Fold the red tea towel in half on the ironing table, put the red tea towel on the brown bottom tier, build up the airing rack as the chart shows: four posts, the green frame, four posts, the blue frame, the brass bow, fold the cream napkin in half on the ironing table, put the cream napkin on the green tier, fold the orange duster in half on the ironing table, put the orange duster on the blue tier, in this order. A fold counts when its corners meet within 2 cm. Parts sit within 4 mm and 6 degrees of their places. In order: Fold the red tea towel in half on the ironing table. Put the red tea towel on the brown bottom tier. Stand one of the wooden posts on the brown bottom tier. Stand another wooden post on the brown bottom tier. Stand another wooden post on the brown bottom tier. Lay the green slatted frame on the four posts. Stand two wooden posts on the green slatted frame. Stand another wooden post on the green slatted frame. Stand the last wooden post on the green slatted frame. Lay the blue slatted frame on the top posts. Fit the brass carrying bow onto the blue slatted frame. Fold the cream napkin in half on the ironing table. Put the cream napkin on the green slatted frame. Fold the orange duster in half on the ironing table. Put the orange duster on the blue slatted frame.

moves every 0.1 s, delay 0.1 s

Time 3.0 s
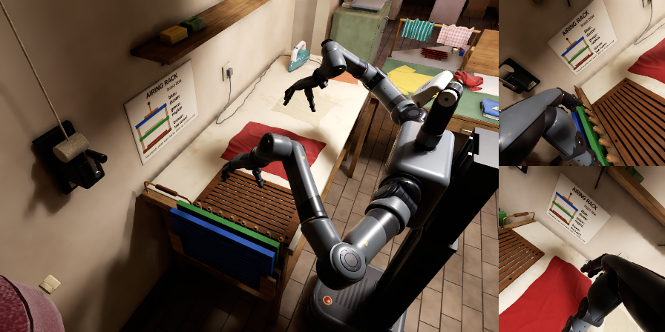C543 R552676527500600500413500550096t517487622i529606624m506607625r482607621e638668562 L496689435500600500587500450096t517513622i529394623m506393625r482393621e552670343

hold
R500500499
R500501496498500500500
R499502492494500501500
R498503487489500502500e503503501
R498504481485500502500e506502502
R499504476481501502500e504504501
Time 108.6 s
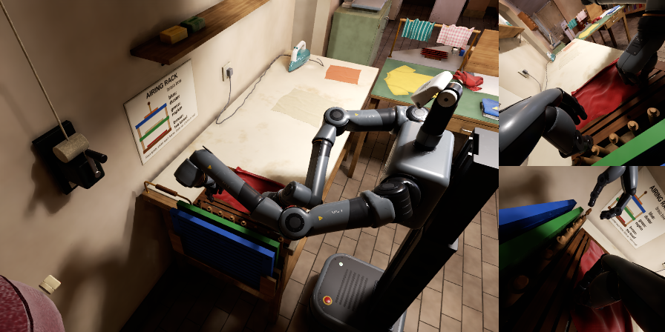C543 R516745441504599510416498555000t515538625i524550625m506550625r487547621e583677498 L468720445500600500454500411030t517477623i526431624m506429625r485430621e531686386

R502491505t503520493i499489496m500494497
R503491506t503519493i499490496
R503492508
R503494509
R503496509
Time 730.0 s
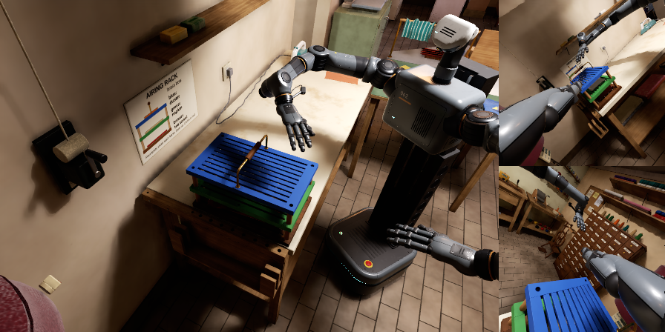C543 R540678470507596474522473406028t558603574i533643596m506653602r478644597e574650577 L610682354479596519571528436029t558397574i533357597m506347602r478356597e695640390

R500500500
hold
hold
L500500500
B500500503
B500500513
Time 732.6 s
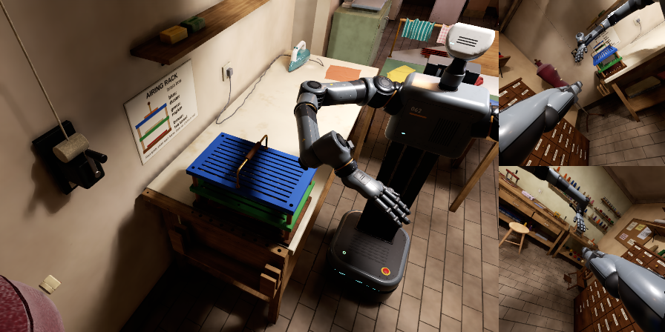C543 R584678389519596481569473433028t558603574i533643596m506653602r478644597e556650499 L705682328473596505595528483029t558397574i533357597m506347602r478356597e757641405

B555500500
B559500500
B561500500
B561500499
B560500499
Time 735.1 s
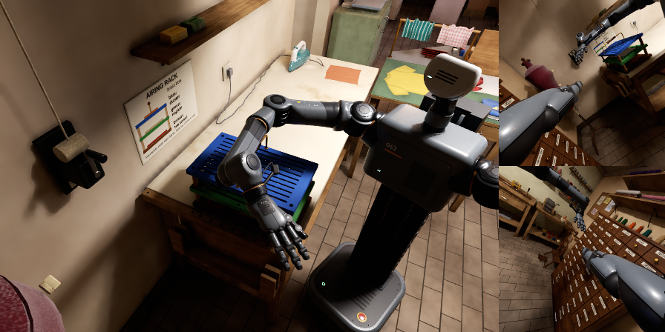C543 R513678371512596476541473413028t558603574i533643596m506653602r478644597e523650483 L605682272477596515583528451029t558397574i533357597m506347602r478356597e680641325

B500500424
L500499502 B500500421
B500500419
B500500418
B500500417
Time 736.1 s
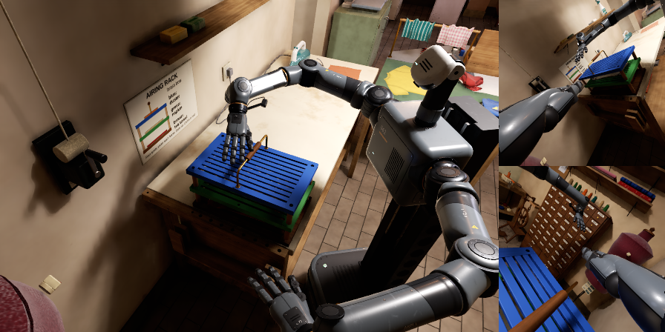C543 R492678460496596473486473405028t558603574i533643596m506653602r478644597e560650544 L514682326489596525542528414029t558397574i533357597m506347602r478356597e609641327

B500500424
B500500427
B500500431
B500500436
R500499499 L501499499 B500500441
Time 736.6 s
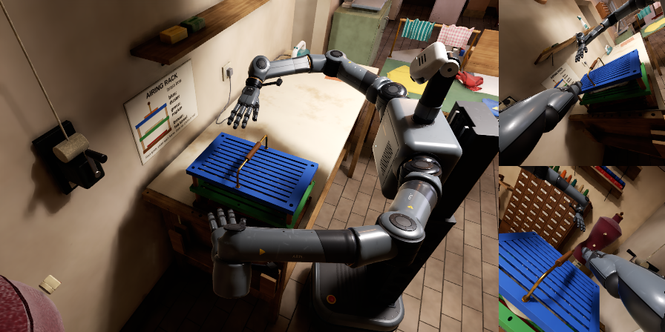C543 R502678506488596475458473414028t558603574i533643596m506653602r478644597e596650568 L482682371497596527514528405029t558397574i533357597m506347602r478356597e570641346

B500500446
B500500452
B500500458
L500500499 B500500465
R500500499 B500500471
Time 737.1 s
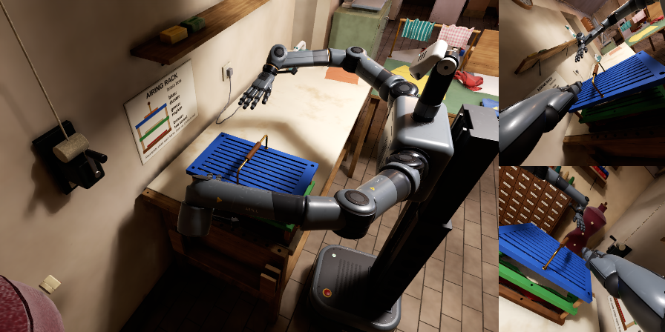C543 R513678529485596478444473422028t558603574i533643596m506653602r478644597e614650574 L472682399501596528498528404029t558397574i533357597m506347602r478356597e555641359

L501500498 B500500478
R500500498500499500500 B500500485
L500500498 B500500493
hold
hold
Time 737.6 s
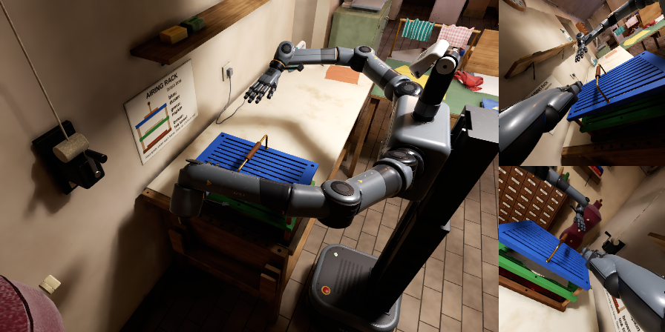C543 R518678537483596478440473425028t558603574i533643596m506653602r478644597e623650576 L469682410503596527492528404029t558397574i533357597m506347602r478356597e549641366

hold
hold
hold
R499508500 L500507501
R498517498 L499516502e497509499
R497526498501499500500 L497524504501501500500e496516500
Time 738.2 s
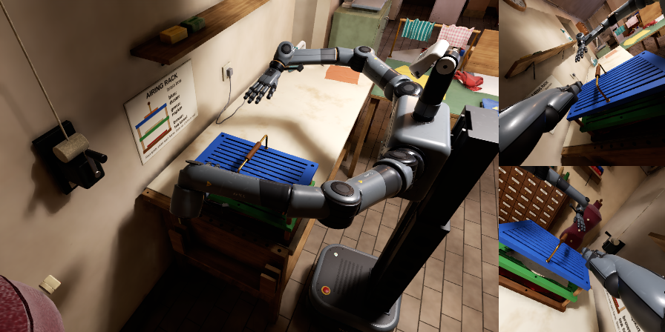C543 R518681537483596479440473425028t558603574i533643596m506653602r478644597e623652576 L469684410503596527493528404029t558397574i533357597m506347602r478356597e549642366

R497531498 L496530504e495521500
R496534498501499499500 L496532504501501500500e495521502
R496534497 L497532505e495520503
R497534497501499500500 L497532505501501501500e497520503
R497533497 L498531505e495519503
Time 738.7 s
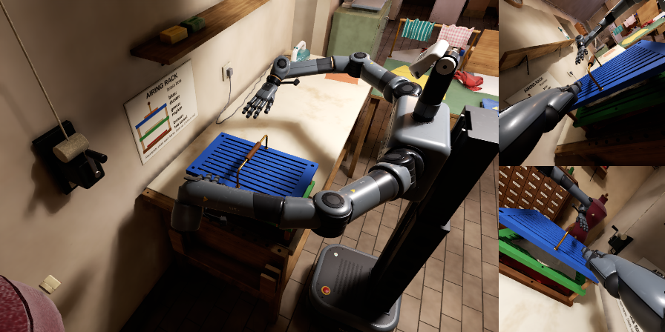C543 R516698535485597480441475423028t558603574i533643596m506653602r478644597e620659575 L467701412504596529491529405029t558397574i533357597m506347602r478356597e546654367

R497530498501499500500 L498528504
R497526498 L498524503501500500500
R498519499500499500500 L498519502
R499513499 L499512502
R500506500 L500506501
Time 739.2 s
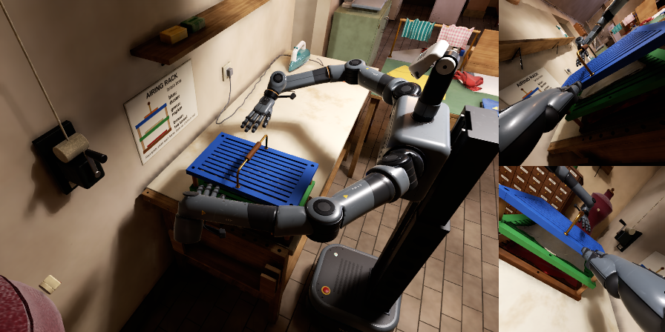C543 R514712534485597480443476422028t558603574i533643596m506653602r478644597e618665574 L466713414504595531490531405029t558397574i533357597m506347602r478356597e544660370

R501502499 L501501501500501500500
hold
L500499500
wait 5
L500499501
hold
hold
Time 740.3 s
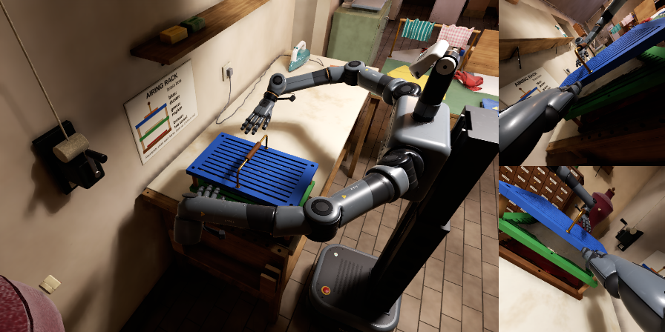C543 R514713534485597480443475422028t558603574i533643596m506653602r478644597e618665574 L466715415504595531489531405029t558397574i533357597m506347602r478356597e543660370

hold
L497500503500499501500
L493500506
L489500510500499500500
L486500513500498500500
L486500512500498500500
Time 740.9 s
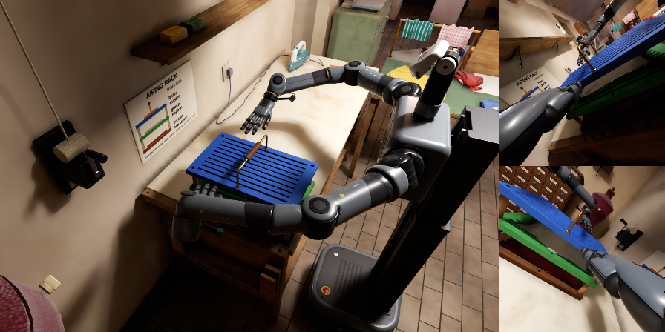C543 R514713534485597480443475422028t558603574i533643596m506653602r478644597e618665574 L462715418503595531491531405029t558397574i533357597m506347602r478356597e540662376

L488499510
L491499508500499501500
L494500505
L497500502
hold
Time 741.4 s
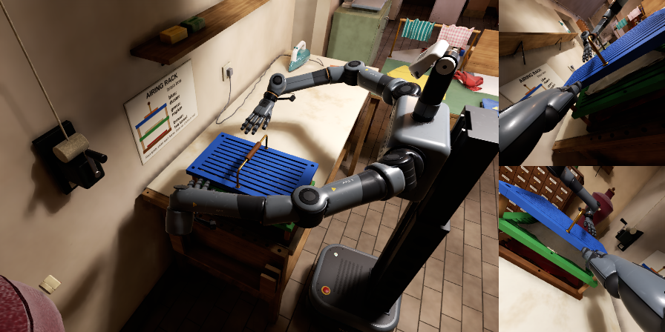C543 R514713534485597480443475422028t558603574i533643596m506653602r478644597e618665574 L457715423502595531493531405029t558397574i533357597m506347602r478356597e537663383

hold
hold
R500503500 L502504498
R500507500 L505509497
R500511500501500499500 L507513496
R499513499 L508516496499500500500
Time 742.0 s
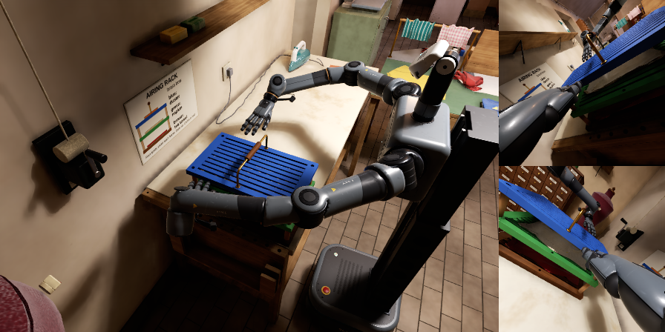C543 R514715534485597480443475422028t558603574i533643596m506653602r478644597e618666574 L458717422502595531493531405029t558397574i533357597m506347602r478356597e538664382

R498515499 L508518495
R498516499501500500500 L508519496
R498517497 L508518498499500500500
R497518494 L507516501
R494516490 L508514505498500500500
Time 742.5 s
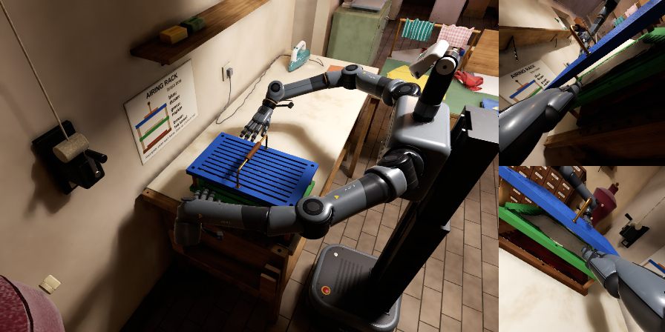C543 R513723533486597482443477421028t558603574i533643596m506653602r478644597e616670572 L462726420502596529493529405029t558397574i533357597m506347602r478356597e540667376

R492512487 L508511509
R492510485 L509508512498500500500
R491509484 L508507513
R491508483 L507507515
R491507484 L505506516
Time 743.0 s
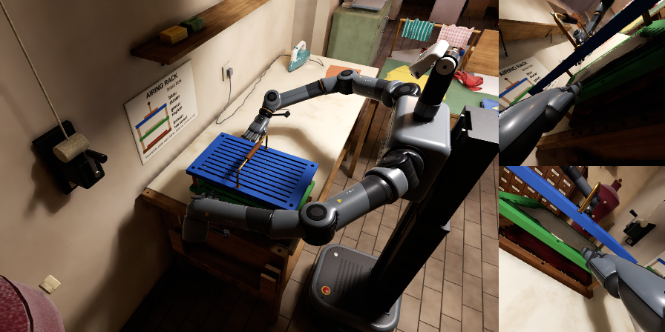C543 R508731525487597482443477421028t558603574i533643596m506653602r478644597e609674567 L467733426502597526493526404029t558397574i533357597m506347602r478356597e543668372

R491505485 L503504516e499498502
R493504486 L502503514
R495502489 L501501511
R497501493 L501501508
L500500505
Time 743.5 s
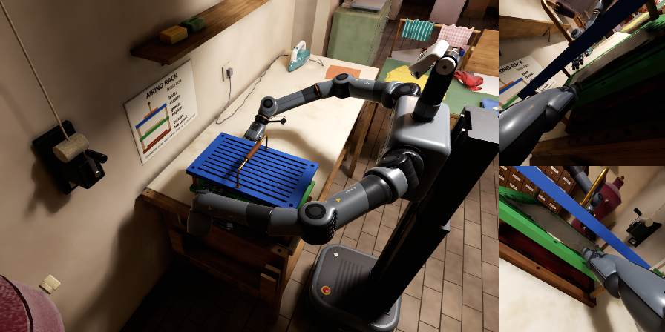C543 R504733519486597482443477421028t558603574i533643596m506653602r478644597e606676564 L468735433502597526493526404029t558397574i533357597m506347602r478356597e542668373

hold
L500499500
R500500500
hold
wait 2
L500501500
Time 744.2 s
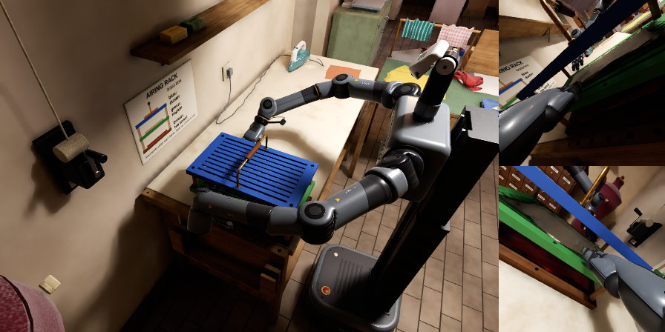C543 R504733518486597482443477421028t558603574i533643596m506653602r478644597e605676564 L468735434502596526493526404029t558397574i533357597m506347602r478356597e542668373

L500502500
hold
L500499500
hold
hold
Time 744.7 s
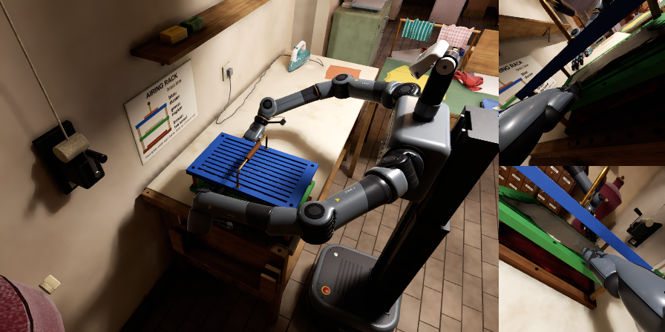C543 R504733518486597482443477421028t558603574i533643596m506653602r478644597e605676564 L468735434502596526493526404029t558397574i533357597m506347602r478356597e542668374

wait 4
R500501500
R500503500
hold
R500501500
R500501500
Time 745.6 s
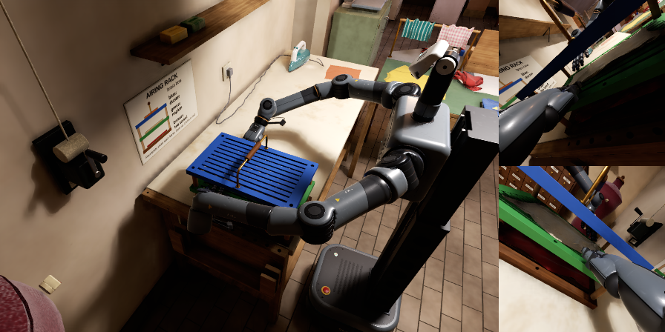C543 R504734518486597482443477421028t558603574i533643596m506653602r478644597e605676563 L468735434502596526493526404029t558397574i533357597m506347602r478356597e542668374

hold
R501501500
R501501500
R500501500
R500501500
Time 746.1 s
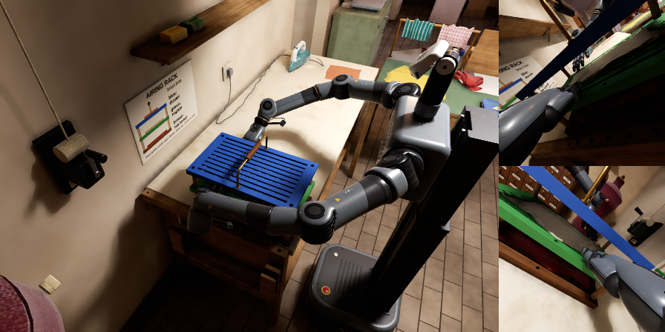C543 R504735518486597482443477421028t558603574i533643596m506653602r478644597e605677563 L468735434502596526493526404029t558397574i533357597m506347602r478356597e542668374

hold
R500501500
R500501500
R500501500
R500501500
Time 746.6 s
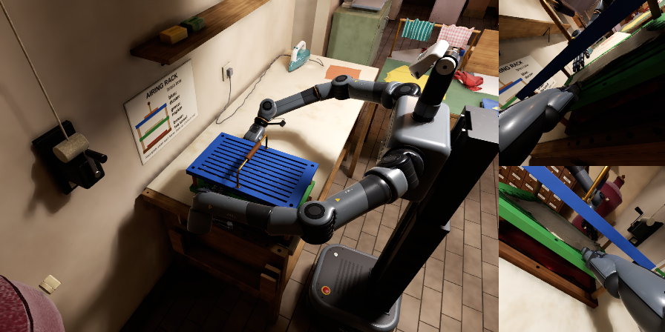C543 R504736518486597482443477421028t558603574i533643596m506653602r478644597e605677563 L468735434502596526493526404029t558397574i533357597m506347602r478356597e542668374

R501501500
R501501499
R500501500
R500501500
R500501500
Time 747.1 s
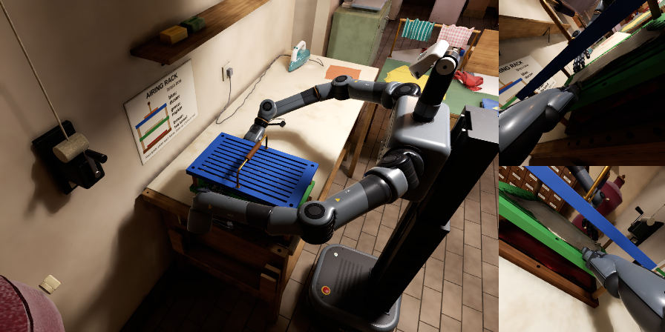C543 R504736518486597482443477421028t558603574i533643596m506653602r478644597e605677563 L468735434502596526493526404029t558397574i533357597m506347602r478356597e542668374

hold
R500501500
hold
R500502500
R500500500m500499500
hold
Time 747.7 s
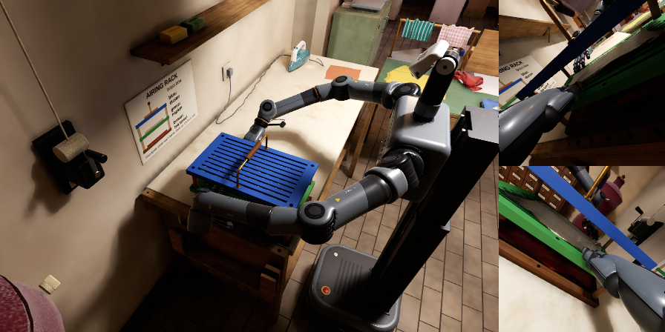C543 R504737518486597482443477421029t558603574i533643596m506654600r478644597e605678563 L468735434502596526493526404029t558397574i533357597m506347602r478356597e542668374

hold
hold
Rm500499501
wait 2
L501501500
Rm500500502 L501502500
hold
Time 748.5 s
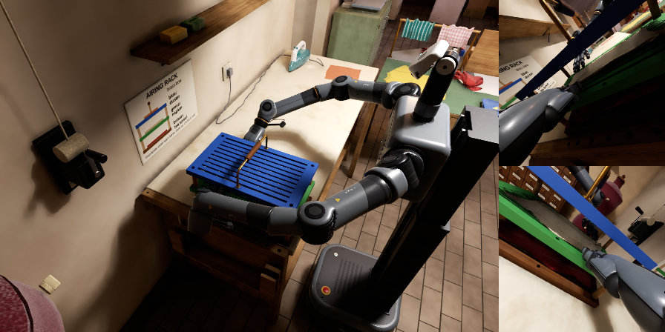C543 R504737518486597482443477421028t558603574i533643596m506653601r478644597e605678563 L468735434502596526493526404029t558397574i533357597m506347602r478356597e542668374

L500501500
L500501500
Rm500499500 L500502500
Rm500499501
L500501500
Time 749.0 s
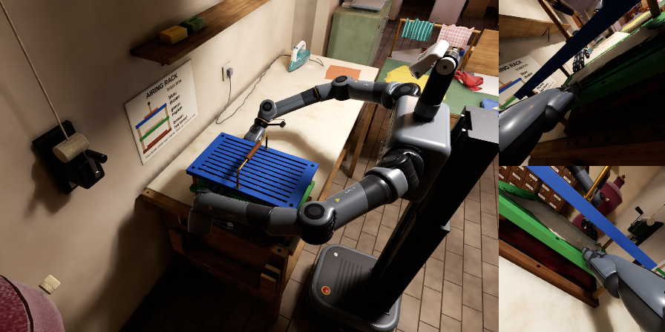C543 R504737518486597482443477421028t558603574i533643596m506653601r478644597e605678563 L468736434502596526493526404029t558397574i533357597m506347602r478356597e542669374

Rm500499501
L500501500
hold
L500501500
L500501500
L501501500
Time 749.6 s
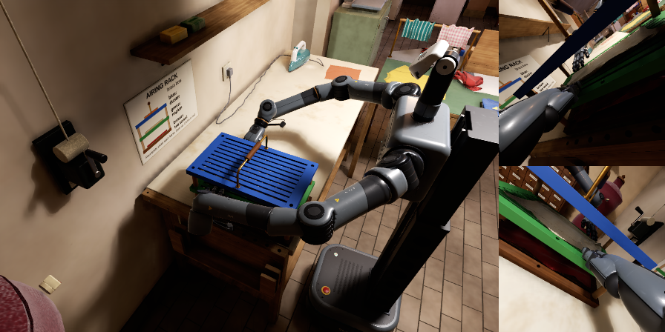C543 R504737518486597482443477421028t558603574i533643596m506653601r478644597e605678563 L468737434502596526493526404029t558397574i533357597m506347602r478356597e542669374

L501502500
hold
hold
L500502500
hold
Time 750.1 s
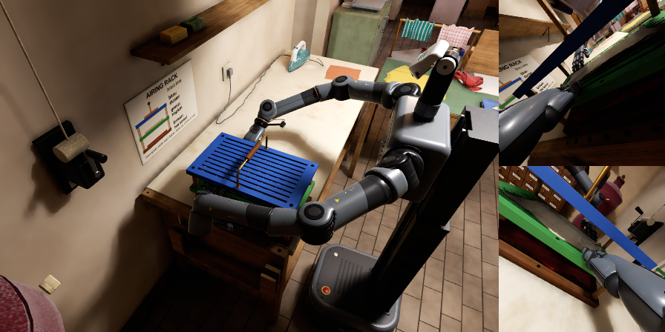C543 R504737518486597482443477421028t558603574i533643596m506653601r478644597e605678563 L469737434502596527493527404029t558397574i533357597m506346601r478356597e542669374

R500500500 L500499500i500503503
Li500503502m500502502
Rm500499502
Li500499498
Li500498498
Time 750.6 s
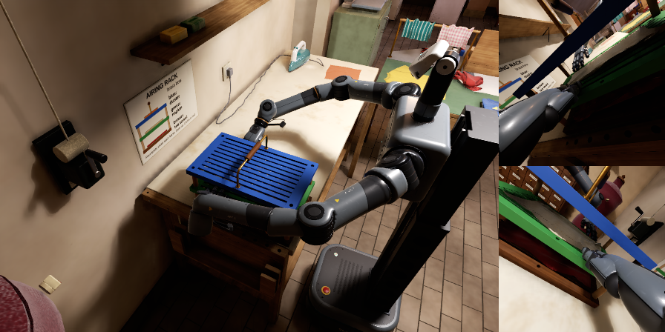C543 R504737518486597482443477421028t558603574i533643596m506653601r478644597e605678563 L469737434502596527493527404028t558397574i533359598m506347601r478356597e542669374

hold
Rm500498501
Rm500499500
hold
L499498501500500502500m500502502
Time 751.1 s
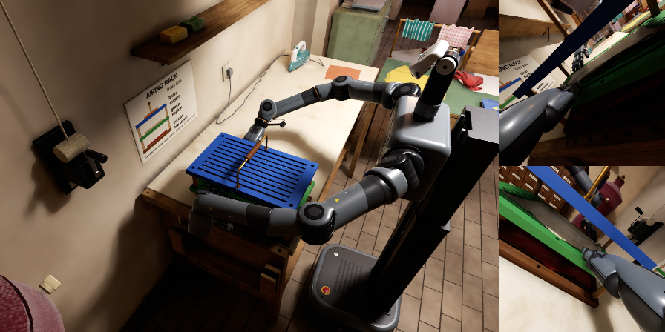C543 R504736518486597482443477421028t558603574i533643596m506653601r478644597e605678563 L469737434502596527493527404029t558397574i533357596m506347601r478356597e542669374

L499496502500501503500
L501496503500501503500m500501501
L502497505m500499499
L503498507
L504499508
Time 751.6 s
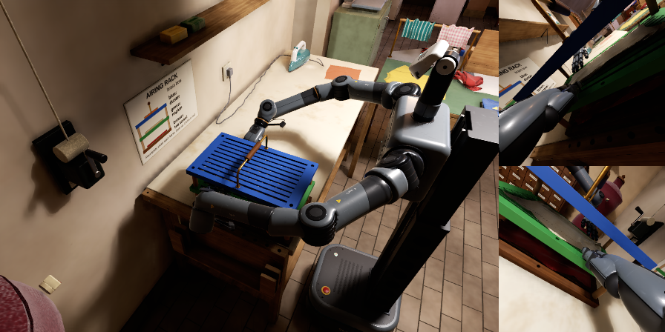C543 R504737518486597482443477421028t558603574i533643596m506653601r478644597e605678563 L469736436498596527491526404029t558397574i533357596m506348602r478356597e543668372

L504500507
L504500506
L503500505
L502500505
L502500504
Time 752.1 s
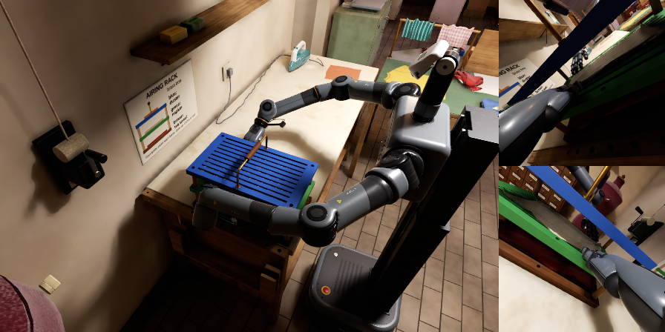C543 R504736518486597482443477421028t558603574i533643596m506653601r478644597e605678563 L471736439498596527491526404029t558397574i533357596m506347602r478356597e543668372

L502499504
L502500503
L501500503
L501500502
L501500503
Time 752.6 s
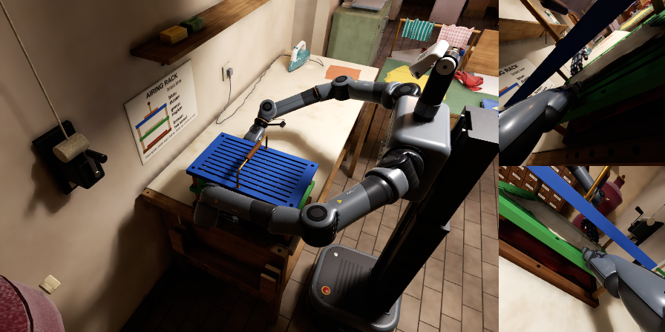C543 R504737518486597482443477421028t558603574i533643596m506653601r478644597e605678563 L472736441498596527491526404029t558397574i533357596m506347601r478356597e543668372

Rm500500501 L501500502
hold
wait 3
Rm500499501
L501500499
hold
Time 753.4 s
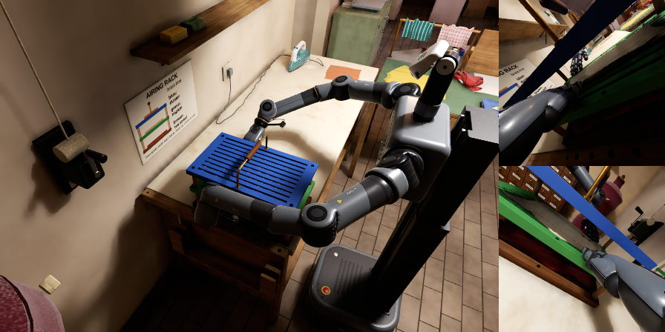C543 R504736518486597482443477421028t558603574i533643596m506653601r478644597e605678563 L472736442498596527491526404029t558397574i533357596m506347601r478356597e543668371

Rm500499501
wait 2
Rm500498501 L500500501
L501500502
L501500503
L501500503
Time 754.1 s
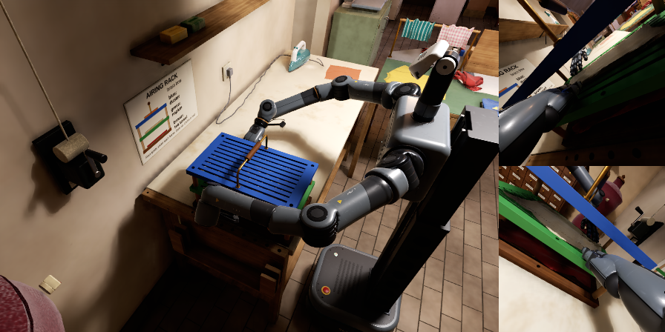C543 R504736518486597482443477421028t558603574i533643596m506652601r478644597e605678563 L472736442498596527491526404029t558397574i533357596m506347601r478356597e543668371

Rm500499502 L502500503
L502500502
Rm500499502 L501500502
Rm500499501 L501500502
hold
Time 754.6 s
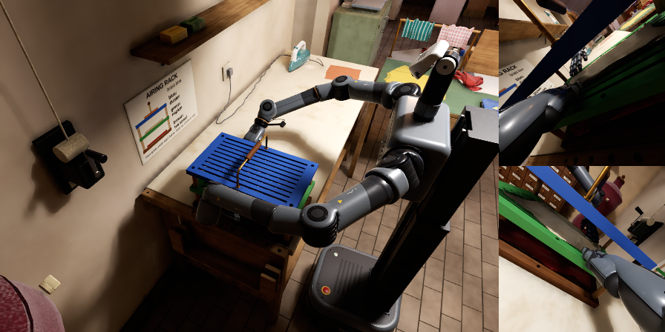C543 R504736518486597482443477421028t558603574i533643596m506652602r478644597e605678563 L473736443498596527491526404029t558397574i533357596m506347601r478356597e543668371

hold
hold
Rm500500501 L501500501501500499500
L502499503502500498500
L502499503502499498500
L501500503502499499500
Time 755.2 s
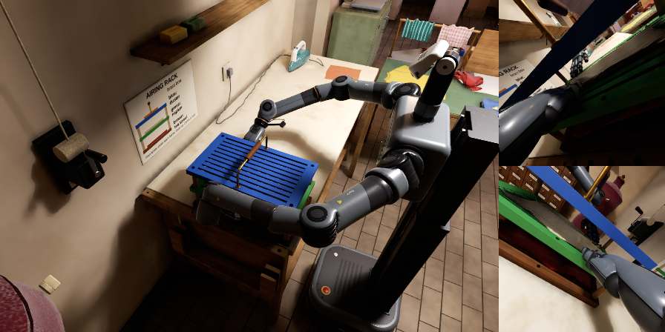C543 R504737518486597482443477421029t558603574i533643596m506653601r478644597e605678563 L474735444500596528492528404029t558397574i533357596m506347601r478356597e543668371

L501501503
L501502503501500500500
Rm500499501 L502502503
hold
Rm500500499 L501501502
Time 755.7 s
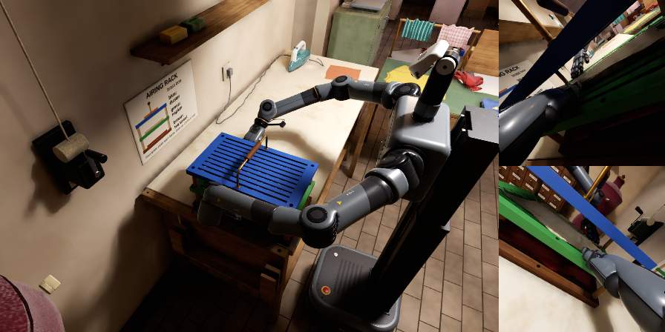C543 R504736518486597482443477421028t558603574i533643596m506653601r478644597e605678563 L474736446500595530492530405029t558397574i533357596m506347601r478356597e543669371

Rm500499500 L501501503
L502502503
Rm500499501 L501502502
L501502501
L501502501
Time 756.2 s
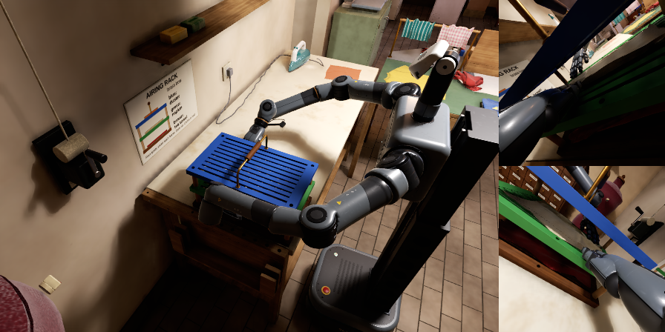C543 R504737518486597482443477421028t558603574i533643596m506653601r478644597e605678563 L475737447500595530492530405029t558397574i533357596m506347601r478356597e543670372

L500502500
L500502500i500501501
Rm500499501
hold
Li500501502
Lm500501501
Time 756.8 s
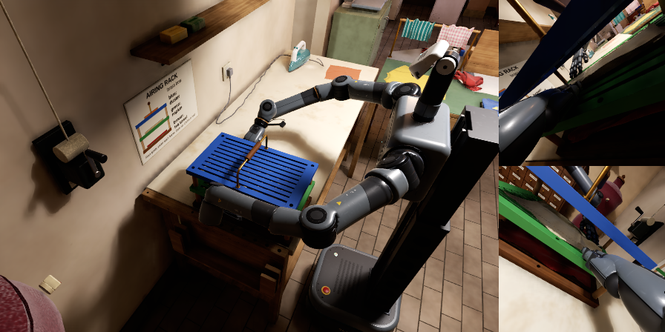C543 R504736518486597482443477421028t558603574i533643596m506653601r478644597e605678563 L475738447500595531492531405029t558397574i533357595m506347601r478356597e543670372

hold
R500498500 Li500502502
R500497500
R499495498m500500501 Lm500501502
R497494497m500501500
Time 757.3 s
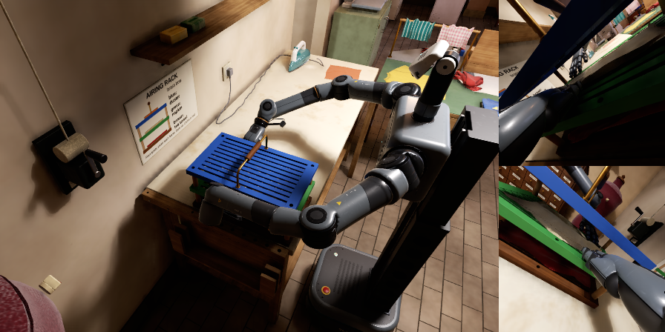C543 R504736518486597482443477421028t558603574i533643596m506652602r478644597e605677563 L475738447500595531492531405029t558397574i533357596m506347601r478356597e543670372

R495495494
R493497491 Li500502502
R492499490m500500499
R493500491
R495502493m500500499 Lm500501501
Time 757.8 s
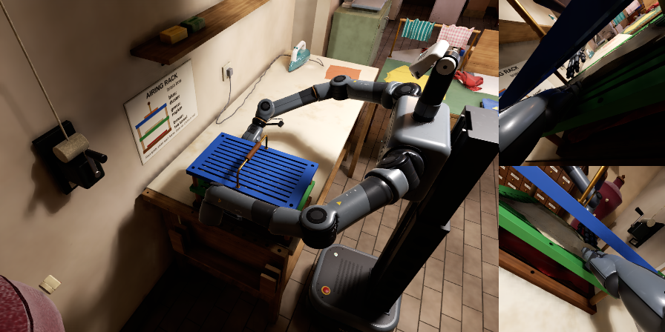C543 R500734514486597482443477421028t558603574i533643596m506653602r478644597e601676560 L475738447500595531492531405029t558397574i533357596m506347602r478356597e543670372

R496503497
R498502498
hold
hold
hold
